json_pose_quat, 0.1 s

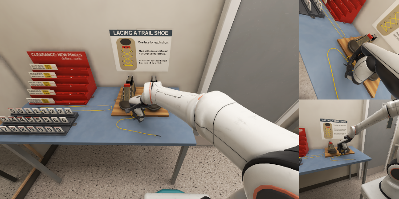R 509 238 52, -1 0 -100, 85 53 -1, 0, tips 25 57 155, 27 75 157, 10 64 89, -14 61 79, -31 60 72. Base. Camera 26 158 587, 78 1 -63, 2 -100 0
{"arm": {"position": [0.509, 0.238, 0.052], "rotation": [0.007, -0.483, -0.875, 0.002], "gripper": 0.000, "thumb": [0.025, 0.057, 0.155], "index": [0.027, 0.075, 0.157], "middle": [0.010, 0.064, 0.089], "ring": [-0.014, 0.061, 0.079], "little": [-0.031, 0.060, 0.072]}, "base": [0.000, 0.000, 0.000]}

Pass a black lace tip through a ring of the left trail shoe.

{"arm": {"position": [0.511, 0.237, 0.065], "rotation": [0.005, -0.554, -0.832, 0.006], "thumb": [0.028, 0.077, 0.144], "index": [0.031, 0.056, 0.145]}}
